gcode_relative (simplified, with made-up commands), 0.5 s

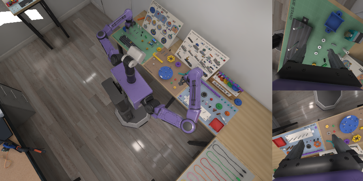R 390 -259 290, 0 0 -100, 0 100 0, 94. L 412 596 98, -1 -2 -100, 92 39 -2, 74. Base. Camera -127 -380 1374, 15 28 -95, 82 -57 -4

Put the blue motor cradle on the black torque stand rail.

T2 G91 G1 X4.4 Y76.6 Z-40.5 A-0.5 B-0.1 C-14.8 S71.0
